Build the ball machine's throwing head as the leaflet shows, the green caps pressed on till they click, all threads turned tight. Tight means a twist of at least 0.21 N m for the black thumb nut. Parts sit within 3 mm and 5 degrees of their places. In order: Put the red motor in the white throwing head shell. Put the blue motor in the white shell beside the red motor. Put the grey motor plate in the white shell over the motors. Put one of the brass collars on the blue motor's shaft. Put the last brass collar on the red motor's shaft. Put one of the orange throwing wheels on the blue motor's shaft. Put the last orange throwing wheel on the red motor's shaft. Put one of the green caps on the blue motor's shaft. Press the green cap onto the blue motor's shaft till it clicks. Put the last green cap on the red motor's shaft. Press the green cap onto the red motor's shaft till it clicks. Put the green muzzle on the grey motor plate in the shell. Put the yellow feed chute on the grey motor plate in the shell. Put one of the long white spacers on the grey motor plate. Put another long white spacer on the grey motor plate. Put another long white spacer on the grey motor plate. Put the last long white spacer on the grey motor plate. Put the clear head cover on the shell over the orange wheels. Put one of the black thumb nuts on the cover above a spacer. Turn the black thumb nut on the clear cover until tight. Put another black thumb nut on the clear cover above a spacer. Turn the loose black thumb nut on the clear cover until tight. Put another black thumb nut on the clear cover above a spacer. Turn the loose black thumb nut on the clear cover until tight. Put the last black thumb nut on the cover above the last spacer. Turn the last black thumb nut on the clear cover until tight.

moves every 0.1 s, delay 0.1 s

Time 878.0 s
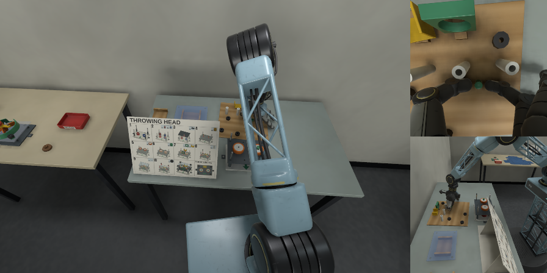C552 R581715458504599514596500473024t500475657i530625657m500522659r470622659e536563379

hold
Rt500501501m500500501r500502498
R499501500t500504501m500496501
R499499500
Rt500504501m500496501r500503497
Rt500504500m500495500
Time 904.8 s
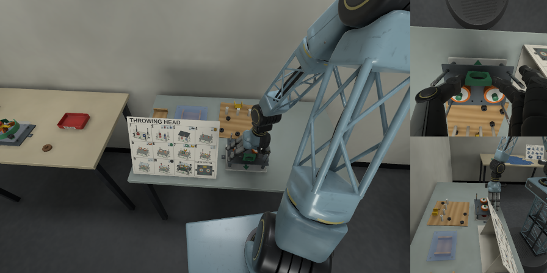C552 R559687376498600502400498509051t500461675i530595676m500535678r470602674e570512328

R500495500
R500496500
hold
R500500500
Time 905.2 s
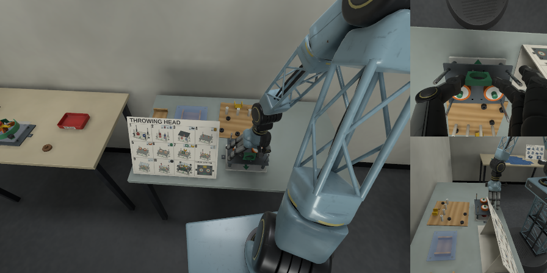C552 R559685376498600502400498509051t500461675i530595676m500535678r470602674e570511327

hold
hold
hold
R500500500497500498500
R499500501495501497500
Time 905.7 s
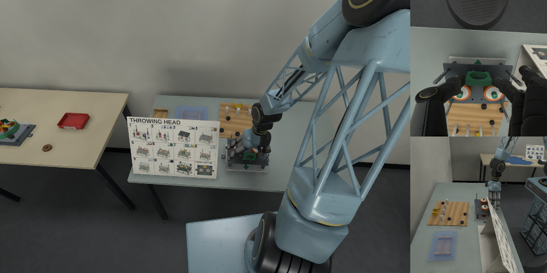C552 R559686376498600502400498509051t500461675i530595676m500535678r470602674e570511327

R499503501
R500505500
R500505500
R500505500
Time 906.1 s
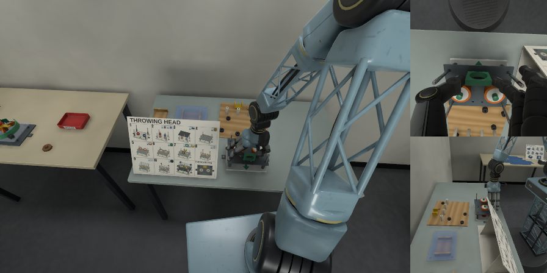C552 R559687376501600498401501510051t500461675i530595676m500535678r470602674e568513330

R500505500
R501504499
R500503500
R500503500
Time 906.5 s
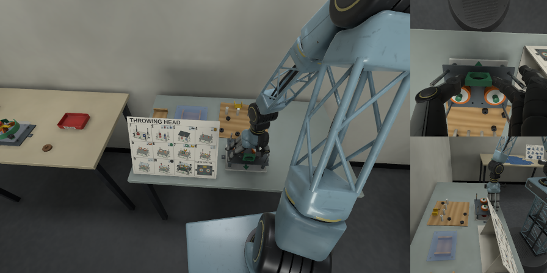C552 R559688376501600498400501510051t500462675i530595676m500536678r470602674e568514332

hold
hold
hold
R500499500
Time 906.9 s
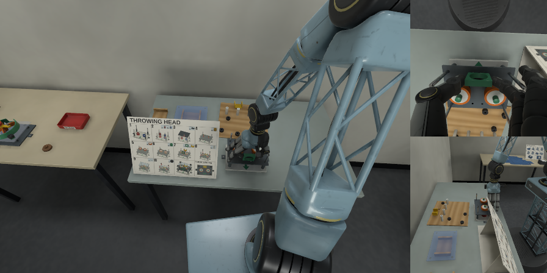C552 R559689376501600498400501510051t500461675i530595676m500536678r470602674e568514332

R500496500
R500495500
R500495500499500499500
R500497501497500498500
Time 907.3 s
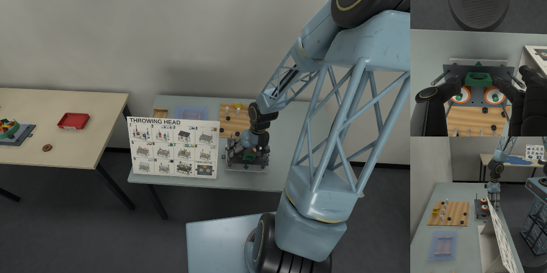C552 R559687376501600498400501510051t500461675i530595676m500536678r470602674e568513331

R500499502495499497500
R500502501
R500504500498500499500
R500505500
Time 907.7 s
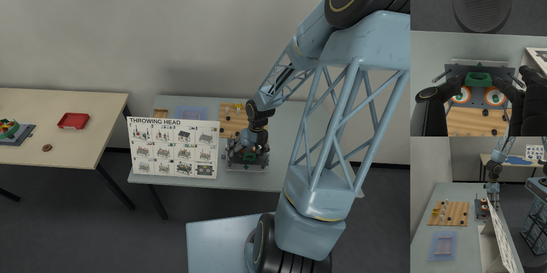C552 R559687376504600492400504509051t500461675i530595676m500536678r470602674e566514333

R500505501
R500504500
R500504499
hold
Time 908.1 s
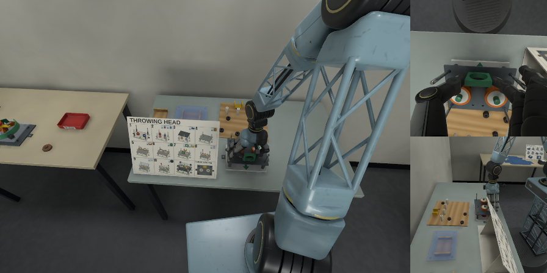C552 R559689377504600492401504509051t500461675i530595676m500535677r470602674e566515334

Rm500489499
hold
hold
hold
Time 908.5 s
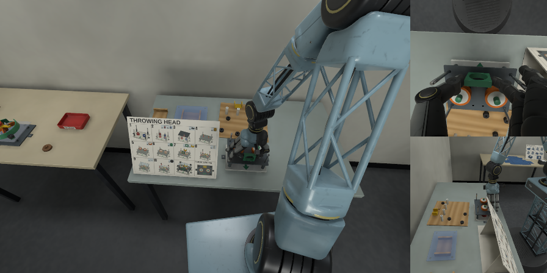C552 R559689377504600492401504509051t500461675i530595676m500535678r470602674e566515334

R499501500
R499498500
R500496500
R500495500
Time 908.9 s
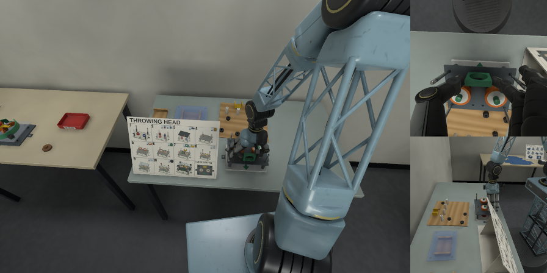C552 R559688377504600492401504509051t500461675i530595676m500536678r470602674e566515334

Rm500487497
hold
R500500500
hold
hold
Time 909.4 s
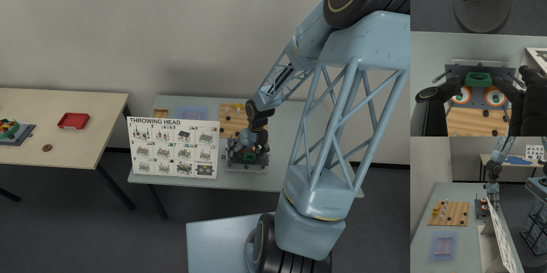C552 R559687377504600492401505509051t500462675i530595676m500536678r470602674e566514333

R500500500500500502500
R501500501500500503500
R502502501
R500504500500500501500
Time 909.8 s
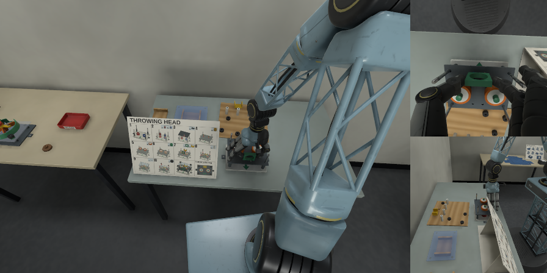C552 R559687377501600492400502509051t500462675i530595676m500536678r470602674e568514333

R499505500
R500505499
R500504499
R500505499
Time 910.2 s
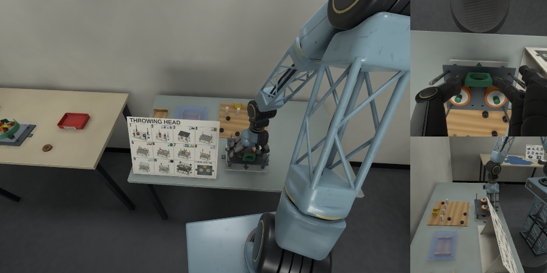C552 R559689377501600492400502509051t500462675i530595676m500536678r470602674e569515334

hold
hold
hold
hold
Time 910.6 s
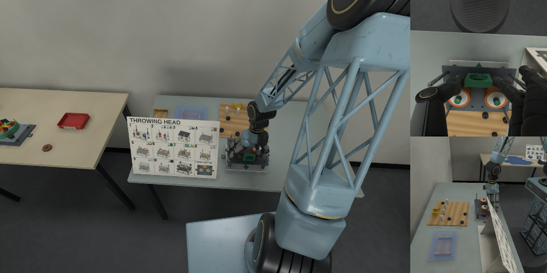C552 R559690377501600492400501509051t500462675i530595676m500536678r470602674e569516335

hold
R500499500
R500497500
R500496500
R500495500
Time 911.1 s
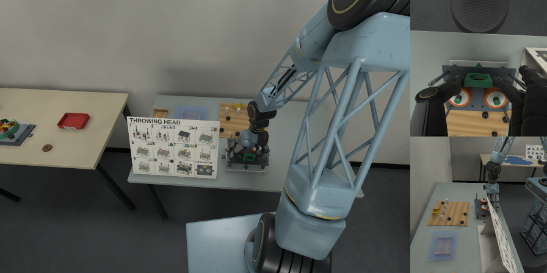C552 R559689377501600492400501509051t500461675i530595676m500536678r470602674e569515334

R500496500499500499500
R500499500498500498500
R500502501
R500505500
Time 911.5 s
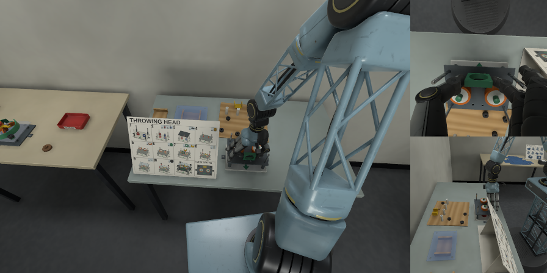C552 R559688377502600491400503509051t500461675i530595676m500536678r470602674e568515334

R500505499
R500505499
R500504500
R500504500
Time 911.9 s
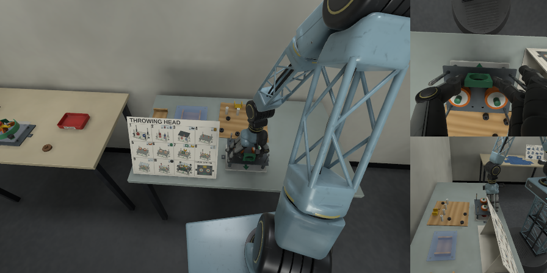C552 R559690377503600490400503509051t500461675i530595676m500536678r470602674e568516335

R500504500
hold
hold
hold
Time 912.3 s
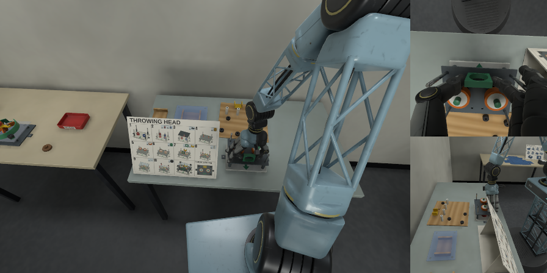C552 R559691377502600490400503509051t500461675i530595676m500536678r470602674e568517336

hold
Rt500504500m500494499r500503498
Rt500501500m500499500r500501500
Rt500499500m500501500
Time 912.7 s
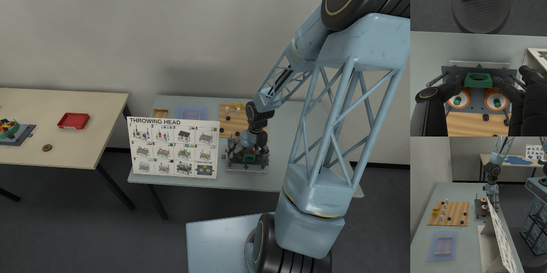C552 R559691377502600490400503509051t500461675i530595676m500536678r470602674e568517336

hold
Rt500499500m500501500
Rt500499500i500502499m500501500
Rt500495500i500507497m500506500r500505497
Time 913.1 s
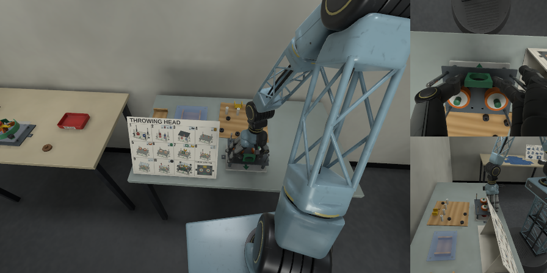C552 R559691377503600491400503509055t500460676i530595676m500538678r470603674e568517336

Rt500493500i500516491m500507500r500513491
Rt500495500i500517490m500505500r500511492
Ri500516490r500514489
Ri500514490r500510492
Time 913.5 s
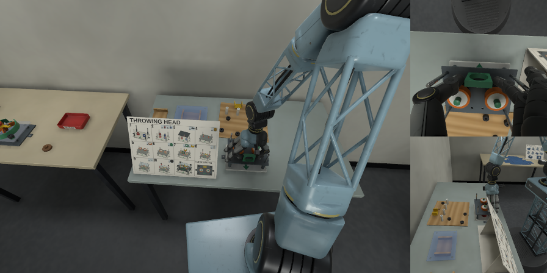C552 R559691377503600491400503509065t500455676i530607670m500543678r470612668e568517336

Ri500511491r500510492
Ri500508493r500506495
Ri500505496
Ri500503498r500502498
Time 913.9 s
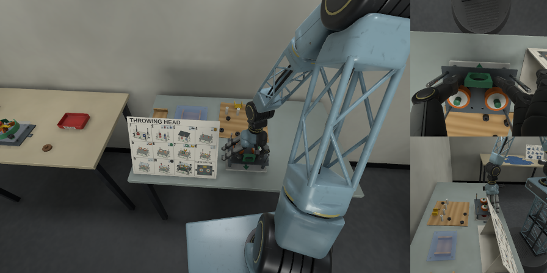C552 R559691377503600491400503509066t500454676i530622659m500543678r470623659e568517336

hold
hold
R501499500
R500494500
R500487500
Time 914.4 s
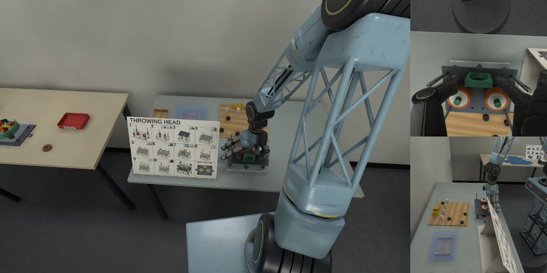C552 R559690377503600490400503509066t500454676i530625657m500543678r470625657e568516336

R500478500
R500469500
R500457500
R500447500
